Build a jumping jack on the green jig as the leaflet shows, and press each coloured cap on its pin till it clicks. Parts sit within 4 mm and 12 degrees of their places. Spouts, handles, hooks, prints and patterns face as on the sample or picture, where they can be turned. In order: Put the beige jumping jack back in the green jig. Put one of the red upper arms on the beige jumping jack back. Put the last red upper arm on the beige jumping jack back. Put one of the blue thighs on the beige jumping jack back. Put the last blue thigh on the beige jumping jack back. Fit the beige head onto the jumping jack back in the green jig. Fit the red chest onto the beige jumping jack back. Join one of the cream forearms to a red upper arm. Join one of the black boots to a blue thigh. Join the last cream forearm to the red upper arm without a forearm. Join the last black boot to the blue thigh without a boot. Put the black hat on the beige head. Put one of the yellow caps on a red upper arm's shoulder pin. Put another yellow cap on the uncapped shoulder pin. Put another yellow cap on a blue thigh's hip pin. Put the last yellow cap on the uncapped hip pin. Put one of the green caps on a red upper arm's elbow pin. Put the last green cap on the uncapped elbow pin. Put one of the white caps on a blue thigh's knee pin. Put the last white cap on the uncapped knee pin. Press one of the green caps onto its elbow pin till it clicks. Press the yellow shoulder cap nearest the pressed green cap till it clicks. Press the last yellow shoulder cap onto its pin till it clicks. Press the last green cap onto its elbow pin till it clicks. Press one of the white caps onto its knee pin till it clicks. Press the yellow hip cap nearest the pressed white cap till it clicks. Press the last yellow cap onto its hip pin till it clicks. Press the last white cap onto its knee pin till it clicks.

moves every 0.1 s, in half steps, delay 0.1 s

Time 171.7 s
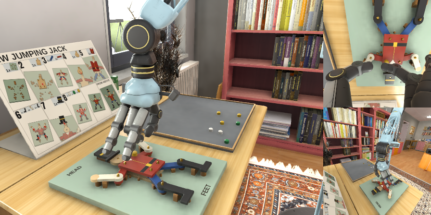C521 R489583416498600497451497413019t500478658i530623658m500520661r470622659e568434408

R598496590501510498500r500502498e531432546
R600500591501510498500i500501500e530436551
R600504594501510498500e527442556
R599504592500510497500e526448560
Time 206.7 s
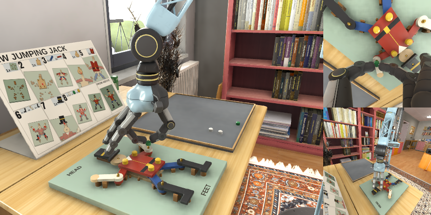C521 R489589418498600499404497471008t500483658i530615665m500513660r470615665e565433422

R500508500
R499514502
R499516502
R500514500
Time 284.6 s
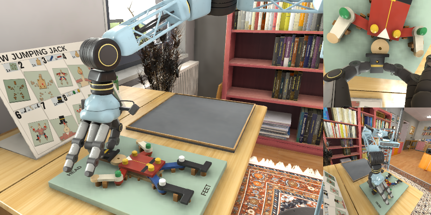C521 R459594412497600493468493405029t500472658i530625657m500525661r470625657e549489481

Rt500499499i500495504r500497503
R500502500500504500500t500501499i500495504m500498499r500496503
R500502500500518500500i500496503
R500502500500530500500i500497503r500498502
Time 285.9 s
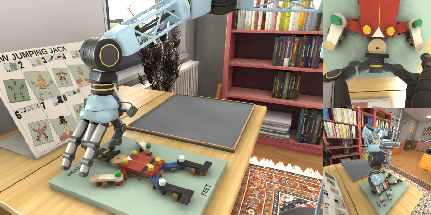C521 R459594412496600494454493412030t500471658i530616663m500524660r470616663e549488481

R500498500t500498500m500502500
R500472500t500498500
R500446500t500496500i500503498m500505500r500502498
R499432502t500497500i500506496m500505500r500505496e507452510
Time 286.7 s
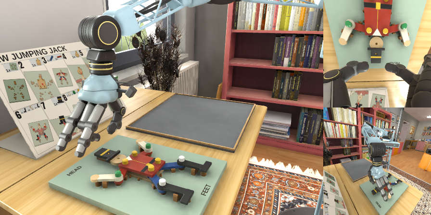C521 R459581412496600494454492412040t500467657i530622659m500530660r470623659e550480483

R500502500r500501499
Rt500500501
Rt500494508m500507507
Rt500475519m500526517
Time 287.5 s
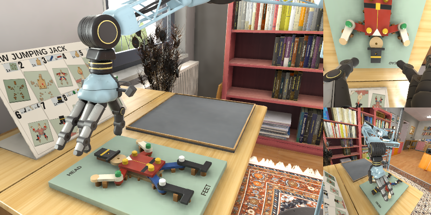C521 R459581412496600494454493412124t500429679i530625657m500575680r470625657e550480482

Rt500490497
Rt500494498
R502500497
R517496490493500503500
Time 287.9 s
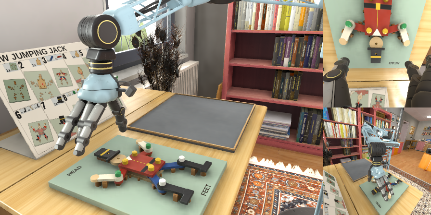C521 R459581412496600494454493412153t500409676i530625657m500590678r470625657e550480482

R533490482488500506500
R552484476481500509500
R562480468477500511500e533470578
R567480464475500511500
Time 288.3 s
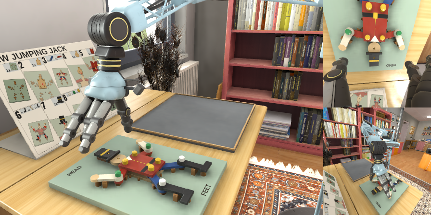C521 R464578408492599487454484413153t500407676i530625657m500590678r470624657e552476490

R564478465475500511500
R554482469479500509500
R541490477485500507500
R521496488490500503500
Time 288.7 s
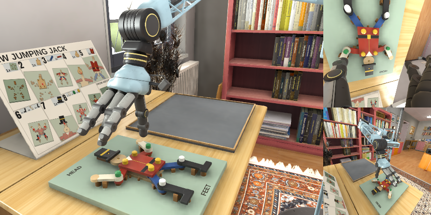C521 R477574401484594471456467416153t500407676i530625657m500590678r470624657e559472503

hold
hold
hold
hold
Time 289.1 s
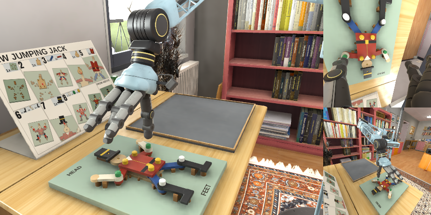C521 R479573399482593467457463418153t500407676i530625657m500590678r470624657e560471506

R499516502e500506503
R499532502e499516504
R500540500496500502500
R501534498492500504500
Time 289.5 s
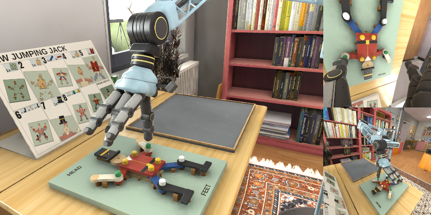C521 R479576400482593467457463418153t500407676i530625657m500590678r470624657e560474506

R503532500488500506500
R501540498485500507500
R501540498485500507500t500502501
hold
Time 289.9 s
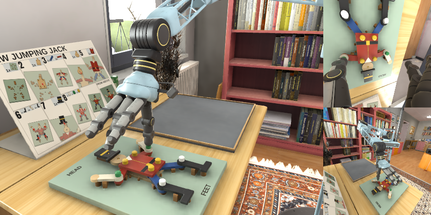C521 R479578400481592465457460419153t500406675i530625657m500590678r470624657e560476507

Rt500502501
R500540497
R500536497485500507500t500502502
R498520499492500501500
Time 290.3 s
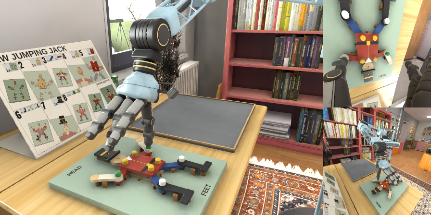C521 R480578399481592466458461418153t500407675i530625657m500590678r470624657e560475506

R495500497500500497500t500502501e504496505
R488480489498500499500e501490498
R480464476t500500499e499490494
R466472461t500498499
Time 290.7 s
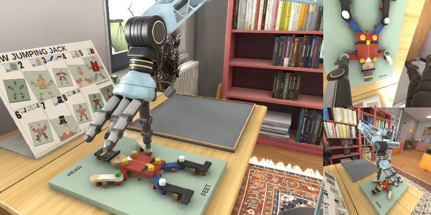C521 R478577398484594470457466417153t500410677i530625657m500590678r470624657e558474503

R454494448
R463520456
R480532476
R493534495495502504500e499518504
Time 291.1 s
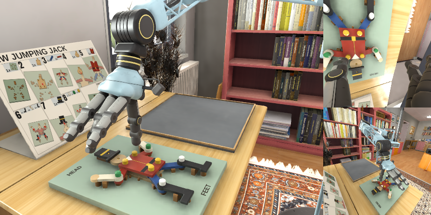C521 R471575390484593468457464417153t500408676i530625657m500590678r470624657e555476495

R500532497490500507500e507522525
R503532500487500508500
R501540498485500507500
R500544497487500505500
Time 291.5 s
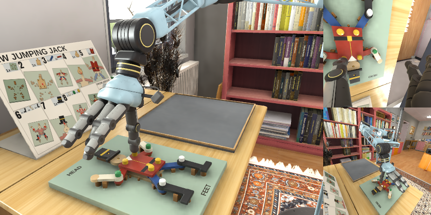C521 R470578389481592465458460419153t500407676i530625657m500590678r470624657e554480496

R500542497487500505500
hold
hold
R498516499493500503500
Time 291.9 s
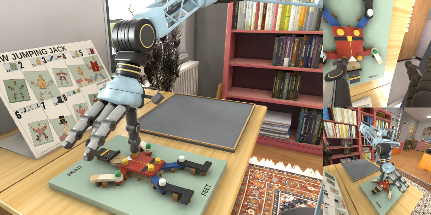C521 R470578389481592466458461418153t500407676i530625657m500590678r470624657e554479495

R496494495501500498500t500501500
R486476475498502499500e496488485
R479466461
R476488454t500499500
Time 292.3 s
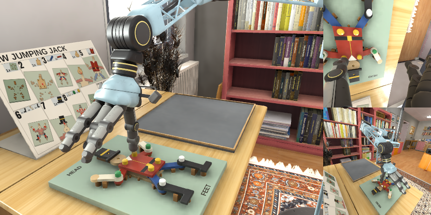C521 R469576387484594469457465417153t500408676i530625657m500590678r470624657e553478491

R478516452
R486534471495500504500
R495536489491500506500
R500536503487500508500e507524532
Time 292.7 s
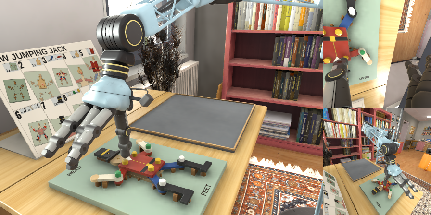C521 R465577379483593467457463418153t500407676i530625657m500590678r470624657e550481484

R502540501486500510500e508534537
R501544498e507532532
R500542497488498506500e506524526
hold
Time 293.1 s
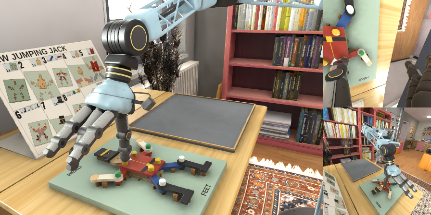C521 R465578379480592465457460419153t500408676i530624657m500590678r470624657e551483486

hold
hold
R497522500493500503500
R496502499501500498500
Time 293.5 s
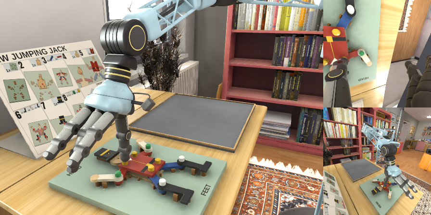C521 R465578379481592466458461418153t500407676i530625657m500590678r470624657e550482485

R493480485498500499500t500499499
R494462471t500499499
R492470450e494492474
R489492433e488502452
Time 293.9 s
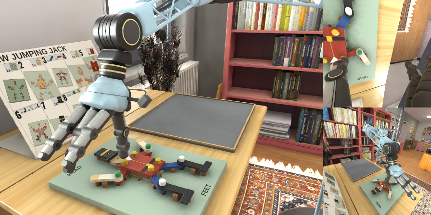C521 R464575376483593469457464417153t500408676i530625657m500590678r470624657e549479481

R489520443e488512455
R493532468e494510474
R500538493495502504500e497514500
R500536500491500506500e502516521
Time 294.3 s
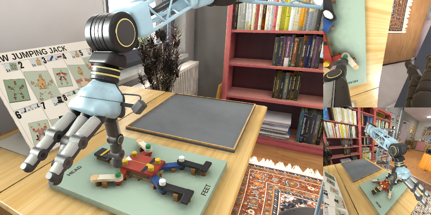C521 R462576366483593467457463418153t500407676i530625657m500590678r470624657e547483472

R500532500488500506500e505518531
R501540498485500507500t500501501
R500542497
hold
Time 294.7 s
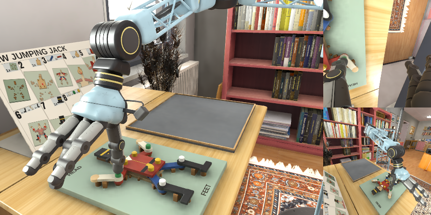C521 R462578366481591464457459419153t500406675i530624657m500590678r470624657e547485474

hold
R500540497485500507500
hold
hold
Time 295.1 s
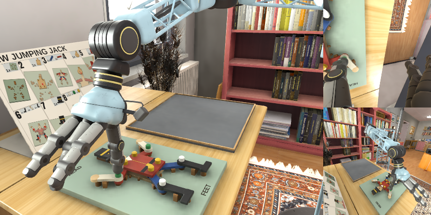C521 R462578366481592466458461418153t500407676i530624657m500590678r470624657e547484473

R500542497483500507500
R500546497480500508500
hold
hold
hold
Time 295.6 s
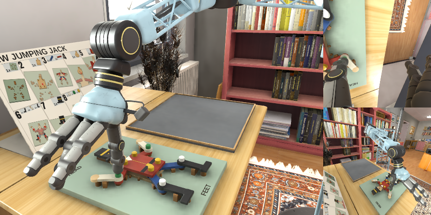C521 R463578366481592466458461418153t500408676i530624657m500590678r470624657e547484473

R497524498492500501500
R500502497501500498500
R514480490498502499500
R540462489e510462531
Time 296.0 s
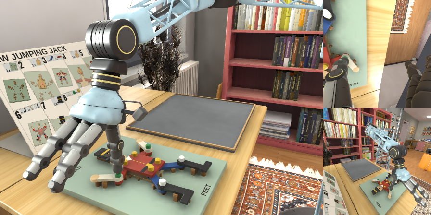C521 R462579365484594469457465417153t500408676i530624657m500590678r470624657e547483470

R565470485493500503500e513454536
R582490475e513450526
R592502467e511452515
R590504471e510456510
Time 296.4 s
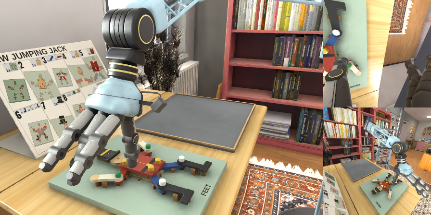C521 R474573362483593468457463418153t500408676i530624657m500590678r470624657e549475474

R568518480e507474505
R542530486e502494501
R520540492494500501500e500508507
R508540499490500503500e502514518
